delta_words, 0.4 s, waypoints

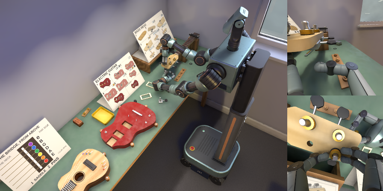R 112 1353 1595, 1 100 0, -21 0 -98, 25, tips 0 -23 129, 12 20 131, -12 20 131. L 190 1415 1536, 68 5 73, 73 9 -68, 56, tips 0 -28 106, 12 -103 129, -12 -100 131. Base. Camera 1497, -4 74 67, 100 6 0

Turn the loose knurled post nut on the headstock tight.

R left 1 ccw 28 open 1t500499500i500500500m500500500 L up 2 away 1 tipaway 1 tipleft 1 open 1t500500501i500496496m500500500 B500501500
